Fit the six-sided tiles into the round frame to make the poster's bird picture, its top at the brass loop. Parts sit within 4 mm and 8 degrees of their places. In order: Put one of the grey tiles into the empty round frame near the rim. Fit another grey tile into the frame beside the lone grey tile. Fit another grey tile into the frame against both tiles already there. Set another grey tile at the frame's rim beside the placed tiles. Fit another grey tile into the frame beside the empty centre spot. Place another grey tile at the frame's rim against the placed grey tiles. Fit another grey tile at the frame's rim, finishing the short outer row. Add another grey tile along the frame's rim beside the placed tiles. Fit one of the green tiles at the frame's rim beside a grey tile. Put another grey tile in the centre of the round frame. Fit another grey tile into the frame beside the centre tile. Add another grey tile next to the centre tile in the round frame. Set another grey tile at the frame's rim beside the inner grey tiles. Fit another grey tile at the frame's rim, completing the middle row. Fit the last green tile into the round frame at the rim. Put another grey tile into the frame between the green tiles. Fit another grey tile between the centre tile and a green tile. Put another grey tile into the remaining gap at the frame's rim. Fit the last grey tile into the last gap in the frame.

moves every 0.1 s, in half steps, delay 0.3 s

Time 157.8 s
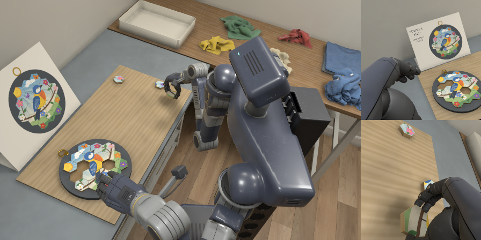C547 R515758532500600500425500566044t515515624i524575625m507574626r491541559l479539553e558765471 L485680359501587550590521461096t515512623i521394624m504394625r487393622l472396602e529712297

R438500392498436501500
R438500392498438501500
R437500390498438501500
R437500390498438501500
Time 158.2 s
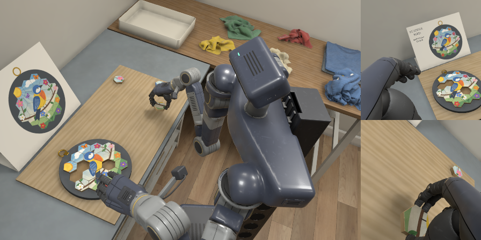C547 R501758508501600500403501524044t515515624i524575625m507574626r490542557l478540552e559765467 L485681359501587550590521461096t515512623i521394624m504394625r487393622l472396602e529712297

R436500391498438501500e479496553
R436500391498438501500
R437500393498438501500
R436500391498436501500
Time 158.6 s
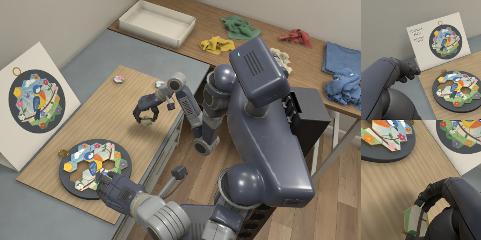C547 R487758483501600500403501477044t515515624i524575625m507574626r490542557l478540552e556764475 L485681359501587550590521461096t515512623i521394624m504394625r487393622l472396602e529712297

R436500391498438501500
R436502391498440501500
R441506399497444502500
R448512412497450502500
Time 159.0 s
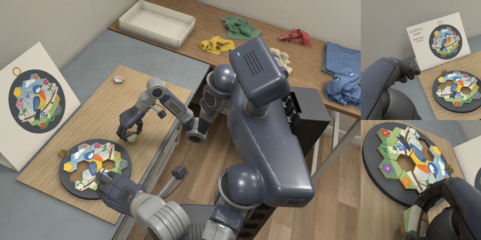C547 R473758460501600501424501435044t515515624i524575625m507574626r490542557l478540552e541760488 L485680359501587550590521461096t515512623i521394624m504394625r487393622l472396602e529712297

R459514433498462501500
R473512456498474501500
R485508479
R495502496498498501500
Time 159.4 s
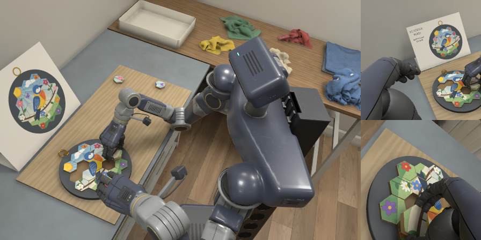C547 R461761438501600501456501410044t515515624i524575625m507574626r490542557l478540552e524752491 L485681359501587550590521461096t515512623i521394624m504394625r487393622l472396602e529712297

R501498502498500501500
hold
R501500502
R500504500500498503500
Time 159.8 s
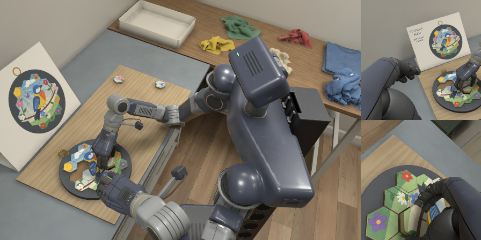C547 R458762434501600500464500407044t515515624i524575625m507574626r490542557l478540552e521751491 L485680359501587550590521461096t515512623i521394624m504394625r487393622l472396602e529712297

R500508497499496506500
R502508499
R503506500
R501506502
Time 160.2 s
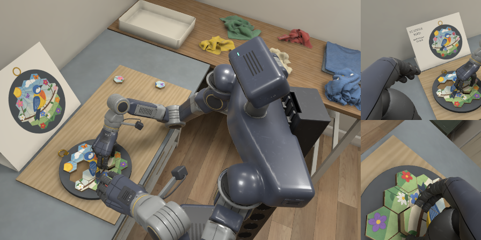C547 R458763434499600500465499406044t515515624i524575625m507574626r490542557l478540552e522752490 L485681359501587550590521461096t515512623i521394624m504394625r487393622l472396602e529712297

R501506502
R503504500
hold
hold
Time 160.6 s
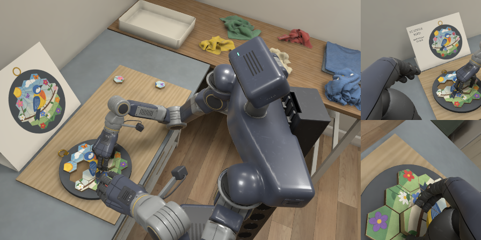C547 R458764434498600499466499406044t515515624i524575625m507574626r490542557l478540552e523753490 L485681359501587550590521461096t515512623i521394624m504394625r487393622l472396602e529712297

hold
R501498502t500504500i500498500m500497500
Rt500501500i500499500m500499500
R501496502t500498500i500502500m500502500
R501494502t500497500i500503500m500503500
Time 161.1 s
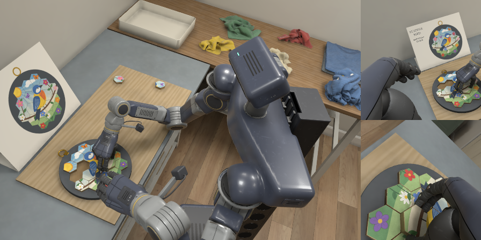C547 R458765434498600499466499406045t515515624i524575625m507574626r490542557l478540552e524753490 L485681359501587550590521461096t515512623i521394624m504394625r487393622l472396602e529712297

R503486500t500496500i500505500m500504500
R502480503t500493500i500509500m500510500r500500502l500500502
R500476517500510500500t500486500i500516500m500517500l501498503
R500476537499522498500i500515500m500516499r500499506l500499505e509498516
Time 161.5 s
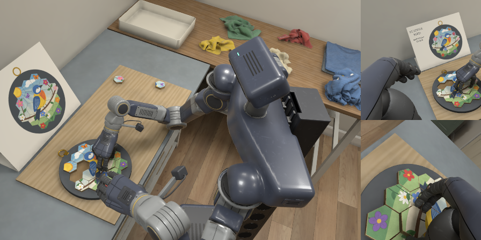C547 R458763434498600500466499406051t515512624i524578626m507577626r490542557l478540552e523752490 L485681359501587550590521461096t515512623i521394624m504394625r487393622l472396602e529712297

R498482568499536498500
R496488597500552500500r500499505
R496494617498564501500l501500502
R496498627499570498500
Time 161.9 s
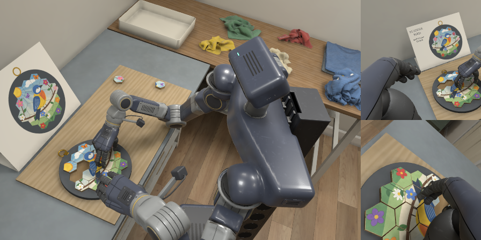C547 R458759442499600499451499413081t515499624i524595626m507595625r490541563l478539557e525752493 L485681358501587550590521461096t515512623i521394624m504394625r487393622l472396602e529712297

R495500630499572498500r500500501
R494500631500574500500l500500501
R495500632502574499500
R495500632500572497500e513500511
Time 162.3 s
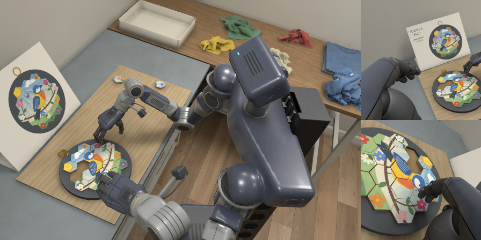C547 R456758468499600499415498448083t515498624i524595626m507596625r490540565l479539559e536757493 L485680359501587550590521461096t515512623i521394624m504394625r487393622l472396602e529712297

R494498631502572499500e505496516
R494498631502574499500e497494517
R494500631500574500500e489490518
R494500631500574500500e484486522
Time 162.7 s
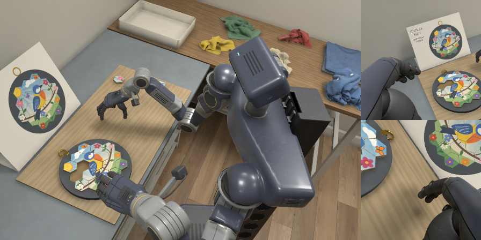C547 R455758497499600499400499501083t515498624i524595626m507596625r490540566l478539560e540757494 L485681359501587550590521461096t515512623i521394624m504394625r487393622l472396602e529712297

R494498631502574499500
R494498631502572499500
R493500629502572499500
R491504627502572499500
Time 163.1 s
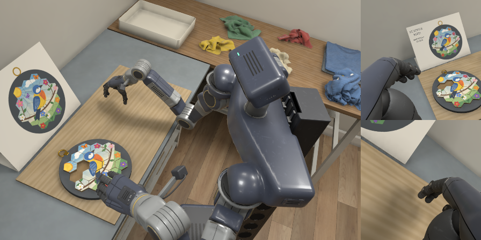C547 R453758526499600499416500555083t515498624i524595626m507596625r490540566l478539560e536754499 L485680359501587550590521461096t515512623i521394624m504394625r487393622l472396602e529712297

R493510619502568499500
R494514604503558500500e464460531
R495516578503544500500
R499518553503530500500
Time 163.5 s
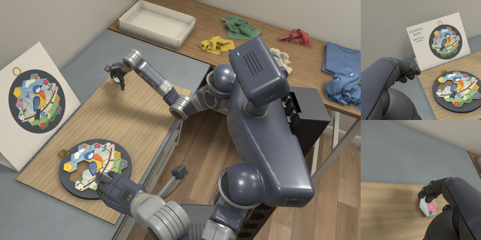C547 R452760554500600499456501590083t515498624i524595626m507596625r490540566l478539560e527747505 L485680359501587550590521461096t515512623i521394624m504394625r487393622l472396602e529712297

R499512526503516500500
hold
R499498498500500500500
hold
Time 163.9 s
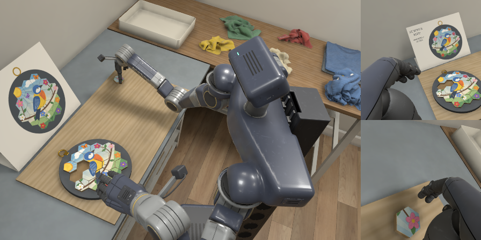C547 R451763566500600500480500598083t515498624i524595626m507596625r490540566l478539560e523742509 L485680359501587550590521461096t515512623i521394624m504394625r487393622l472396602e529712297

hold
R502498499
hold
R502498499
R500498497
hold
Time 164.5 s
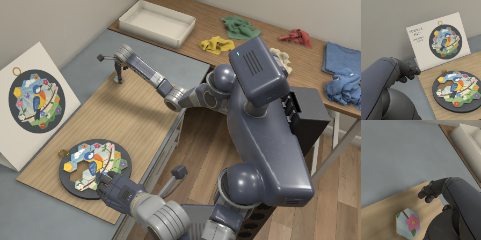C547 R451763566500600500480500598083t515498624i524595626m507596625r490540566l478539560e523742509 L485680359501587550590521461096t515512623i521394624m504394625r487393622l472396602e529712297

hold
hold
R503512500t500509500i500493500m500491500
R503524500t500513500i500489500m500488500
R503528500t500512500i500489500m500488500
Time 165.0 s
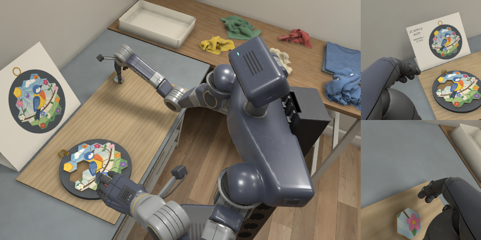C547 R451763566500600500480500598083t515498624i524595626m507596625r490540566l478539560e523742509 L485680359501587550590521461096t515512623i521394624m504394625r487393622l472396602e529712297

R503522500t500511500i500489500m500488500
R502514499t500511500i500489500m500488500
R502506499t500501500i499500500m499500500
R502502499t500505500i499498500m500498500r500500499l501500499
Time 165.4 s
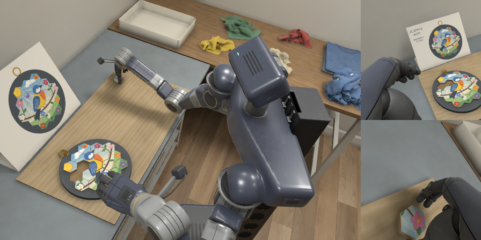C547 R451768566500600500480500598056t515511624i524583626m507582625r490540566l478539560e524743508 L485680359501587550590521461096t515512623i521394624m504394625r487393622l472396602e529712297

Rt500506499i499498499m500498499r500500497l501500497
Rt500507499m500495499
R503498500t500506499i500496499m500495499r500500497l501500497
R503494500r500500497l500500498
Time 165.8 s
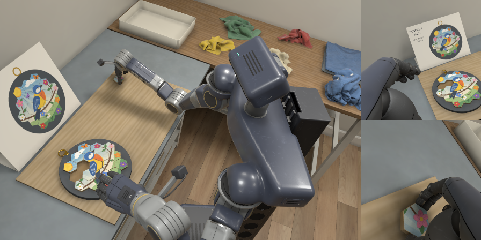C547 R451770566500600500480500598046t515517624i523578626m506578625r490540565l479539558e524744507 L485680359501587550590521461096t515512623i521394624m504394625r487393622l472396602e529712297

R503488500t501506499l500500498
R502476499t501507499r500500497l500500498
R502466496500498500500l501501498
R500460483500492500500
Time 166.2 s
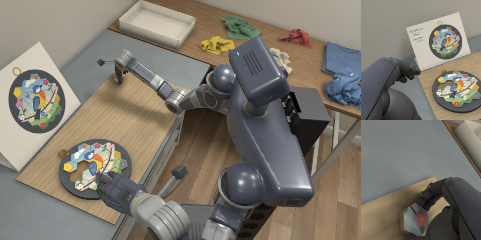C547 R451769566500600500480500598045t515517624i523577625m507577625r490540561l479539555e524743508 L485680359501587550590521461096t515512623i521394624m504394625r487393622l472396602e529712297

R496460464500482500500r500501498l500501499
R491468433500466500500
R488478405500452500500e520524483
R485488385500444500500e524528478
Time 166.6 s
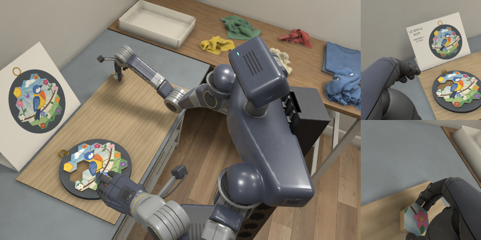C547 R450761562500600500473500596045t515517624i523577625m507577625r490540559l479540553e524743508 L485680359501587550590521461096t515512623i521394624m504394625r487393622l472396602e529712297

R484496376500438500500t500507499r500502499l500501499e521528475
R482500370499434498500
R482500370497434500500
R482498370498434501500
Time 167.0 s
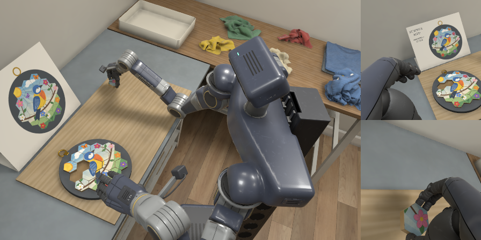C547 R447758539500600501437499578044t515517624i523577625m507577625r490541558l478541553e528749503 L485680359501587550590521461096t515512623i521394624m504394625r487393622l472396602e529712297

R481498368500434500500
R482498370500434500500
R482500370497434500500e491498494
R483500371497434500500e483492497
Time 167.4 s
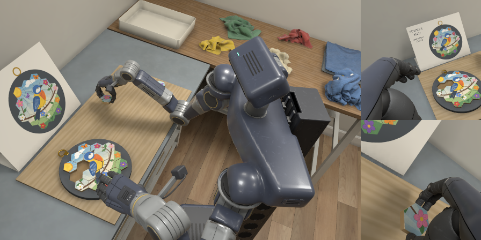C547 R443758510500600501407500538044t515517624i523577625m507577625r490543557l478541552e530753498 L485680359501587550590521461096t515512623i521394624m504394625r487393622l472396602e529712297

R483498371498434501500e474490494
R482498370498434501500e465486493
R480500371498436501500e457480492
R481500373499436498500
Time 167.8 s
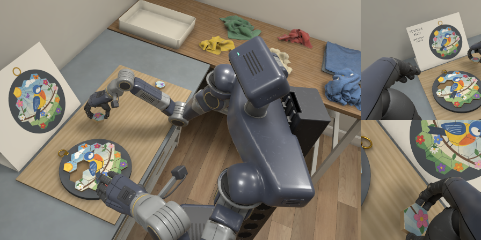C547 R439758481500600501401500488044t515517624i523577625m507577625r490543557l478541552e526752496 L485681359501587550590521461096t515512623i521394624m504394625r487393622l472396602e529712297

R483500371499434498500
R480500371498434501500
R481502373498436501500
R484506383498442501500
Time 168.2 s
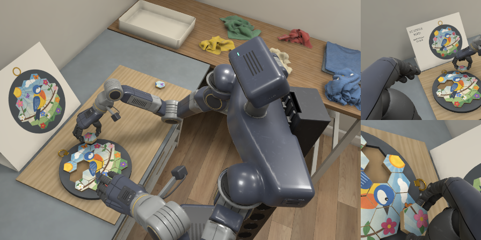C547 R435758452501600501419501442044t515517624i523577625m507577625r490543557l478541552e515746493 L485681359501587550590521461096t515512623i521394624m504394625r487393622l472396602e529712297

R486510396498448501500
R488514422498460501500
R492514449498474501500
R498508477498488501500
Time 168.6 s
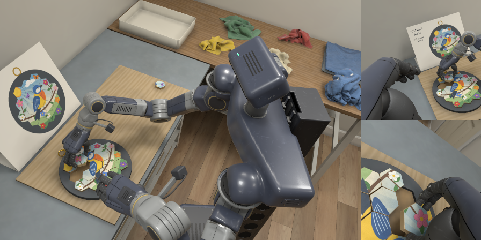C547 R431760426500600501453501412044t515517624i523577625m507577625r490543557l478541552e503738485 L485681358501587550590521461096t515512623i521394624m504394625r487393622l472396602e529712297

R499500496
hold
hold
hold
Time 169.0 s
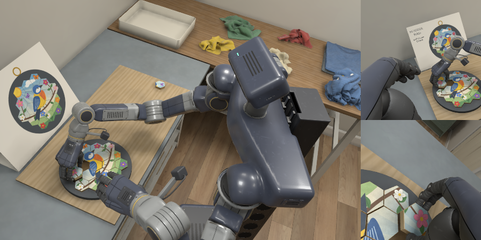C547 R430762419500600500464500407044t515517624i523577625m507577625r490543557l478541552e499736480 L485681358501587550590521461096t515512623i521394624m504394625r487393622l472396602e529712297

hold
R502500503
R504500505
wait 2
Rt499506499i500498500
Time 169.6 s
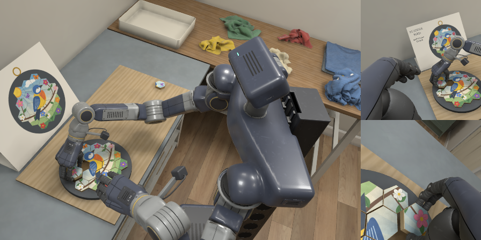C547 R430762419500600500464500407044t515517624i523577625m507577625r490543557l478541552e500736481 L485681358501587550590521461096t515512623i521394624m504394625r487393622l472396602e529712297

hold
R500502500500498500500
R500506500500496503500
R502510499501496504500
R502512499
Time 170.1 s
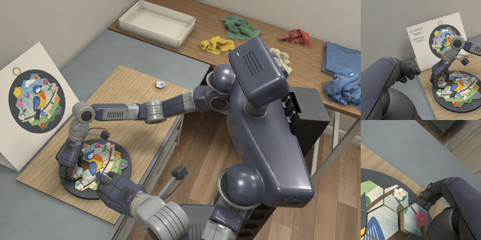C547 R430762419500600500464500407045t515517624i523577625m507577625r490543557l478541552e499736481 L485681358501587550590521461096t515512623i521394624m504394625r487393622l472396602e529712297

R503510500
R504506502
R502506503
R502508503
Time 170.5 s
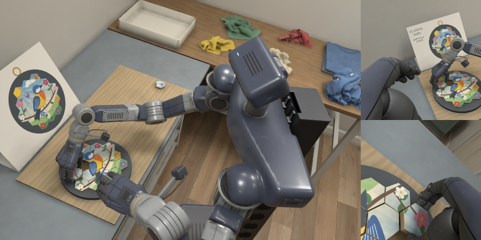C547 R429764419498600501466500406045t515517624i523577625m507577625r490543557l478541552e500737480 L485681358501587550590521461096t515512623i521394624m504394625r487393622l472396602e529712297

R501508502
hold
R503500500
R501500502
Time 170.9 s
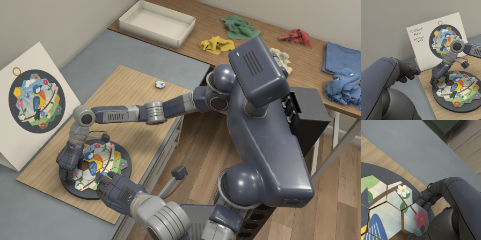C547 R429766419498600501466500406045t515517624i523577625m507577625r490543557l478541552e501737480 L485681358501587550590521461096t515512623i521394624m504394625r487393622l472396602e529712297

Rt501507499
hold
hold
Rt500503500i500499500m500498500
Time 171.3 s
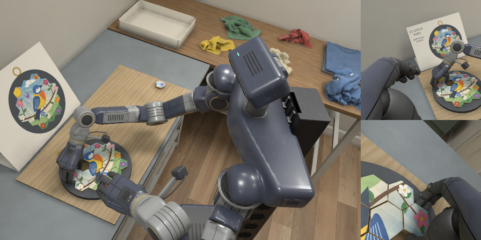C547 R429767419498600501466500406045t515517624i523577625m507577625r490543557l478541552e501738480 L485681358501587550590521461096t515512623i521394624m504394625r487393622l472396602e529712297

R503496500t499500500i500499500m500499500
Rt499498500i500501500m500501500
R501494502t500497500i500503500m500503500
R501484502t500496500i500505500m500504500e492488506
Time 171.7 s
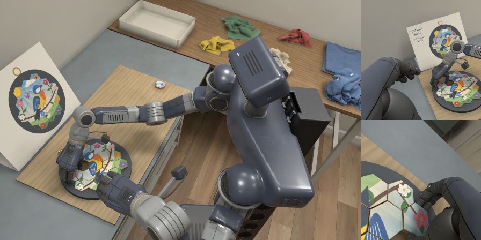C547 R429767419498600501466500406045t515517624i524577625m507577625r490543557l478541552e501737480 L485681358501587550590521461096t515512623i521394624m504394625r487393622l472396602e529712297

R504472505500502500500t500492500i500508500m500508500r500500502l500500502
R510468517500510500500t500485500i500515500m500515500r500498503l501498503
R519470533500520500500t500486500m500514500r500499503l500499503
R534476560498536501500t500491500r500497504l501498503
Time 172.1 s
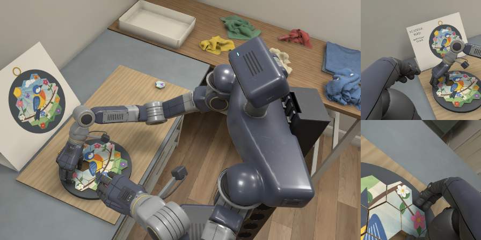C547 R429764419498600501466500406052t515513624i524581625m507580625r490543557l478541552e500736481 L485680358501587550590521461096t515512623i521394624m504394625r487393622l472396602e529712297

R545484586497552500500r500498504l501498503
R555492606499564498500i500501500l501499503
R559498615499572498500r500500502
R562500618499574498500r500500502
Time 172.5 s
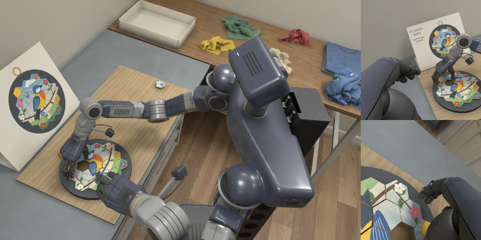C547 R434759429497600501447499415081t515499624i524595625m507595625r490540562l479539556e509743488 L485681358501587550590521461096t515512623i521394624m504394625r487393622l472396602e529712297

R563500617500574497500l500500501
R562500618500576497500r500501501l500500501
R562500618500576500500r500501501
R562502618502574499500
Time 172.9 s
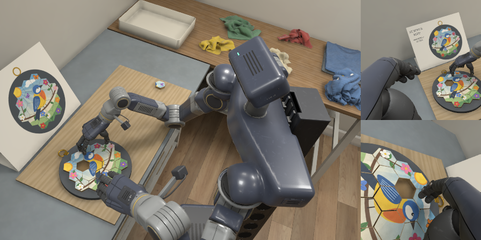C547 R447758453498600500411498454082t515498624i524595625m507595625r490539565l479539558e529755491 L485680359501587550590521461096t515512623i521394624m504394625r487393622l472396602e529712297

R563502620500574497500e550518481
R563502620500574497500e541512485
R562500618500574497500
R562500618500574497500
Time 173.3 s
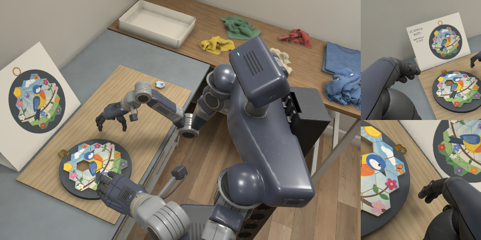C547 R460758479498600500400498510082t515498624i524595625m507595625r490540566l479539559e544761485 L485680359501587550590521461096t515512623i521394624m504394625r487393622l472396602e529712297

R563502620500574497500
R563502620500574497500
R563502620500576497500
R560500620502576499500
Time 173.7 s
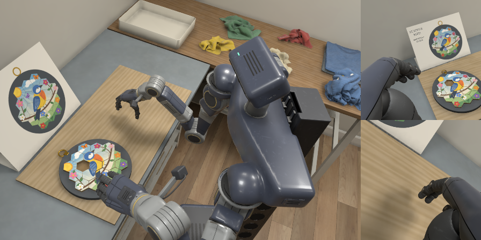C547 R473758505499600500421499561082t515498624i524595625m507595625r490540566l479539559e549763482 L485680359501587550590521461096t515512623i521394624m504394625r487393622l472396602e529712297

R560500620502574499500
R563502620500574497500e485486543
R560506617499572498500e484482549
R556512608500568500500
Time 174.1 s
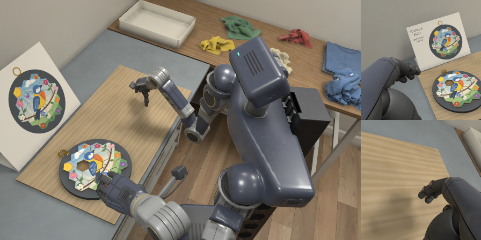C547 R486758530499600500467500594082t515498624i524595625m507595625r490540566l479539559e547761486 L485680359501587550590521461096t515512623i521394624m504394625r487393622l472396602e529712297

R549516595502560499500
R539518573500546497500
R525518548502530499500
R514512522502514499500
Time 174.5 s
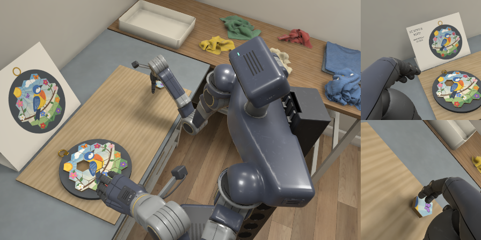C547 R499760555499600499519501598082t515498624i524595625m507595625r490540566l479539559e544758495 L485680359501587550590521461096t515512623i521394624m504394625r487393622l472396602e529712297

R505504506
hold
R502498499
R502500499t500505500i500495500m500496500
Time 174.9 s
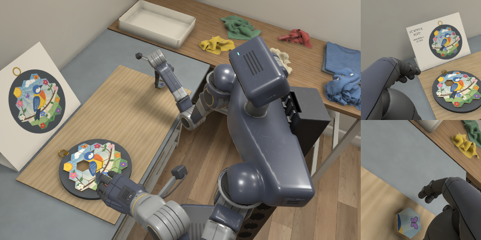C547 R504763564500600499538500593082t515498624i524595625m507595625r490540566l479539559e542757498 L485680359501587550590521461096t515512623i521394624m504394625r487393622l472396602e529712297

R502514499501500502500t500513500i500487500m500488500
R500526500t500513500m500488500
R502526499t500512500i500488500m500488500
R502520499t500511500i500488500m500488500
R502514499t500501500i500499500m500499500
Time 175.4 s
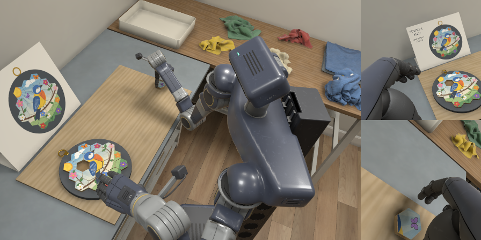C547 R504765564500600500537500593066t515506624i524587625m507588625r490540566l479539559e543758496 L485680359501587550590521461096t515512623i521394624m504394625r487393622l472396602e529712297

R500508500t500506500i500498500m500498500r500500498l500501498
Rt501506499i500498499m500499499r500500497l501500497
Rt501507499m500496499l501500497
Rt501506499i500495499m500496499r500500497l501500498
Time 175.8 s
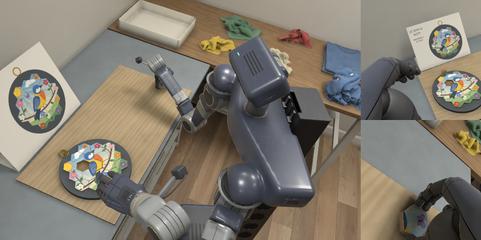C547 R503769564500600500537500593048t515515624i524578625m507578625r490540566l479539559e544758494 L485680359501587550590521461096t515512623i521394624m504394625r487393622l472396602e529712297

Ri500496500r500500497l500500498
R503494500t500506500l500500498
R503490500r499500497l500501498
R502478499l500501498
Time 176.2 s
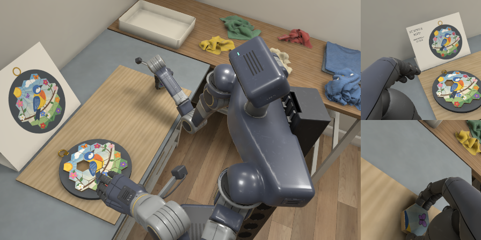C547 R503770564500600500537500593045t515517624i524577625m507577625r491540562l479539556e544758494 L485680359501587550590521461096t515512623i521394624m504394625r487393622l472396602e529712297

R500466497
R495460486500492500500r500501499l500501499
R486460471500480500500
R473468446500462500500e509506491
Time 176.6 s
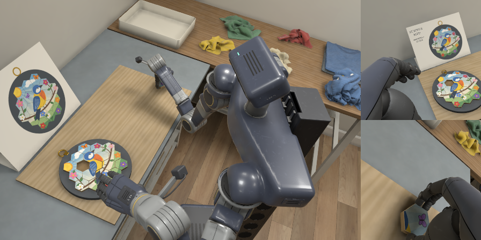C547 R503766564500600500537500593045t515517625i524577625m507577625r490540559l479540553e543757496 L485680359501587550590521461096t515512623i521394624m504394625r487393622l472396602e529712297

R461478422500446500500r500501499e516512478
R453490405498436501500
R446496396498430501500
R446498391500428500500
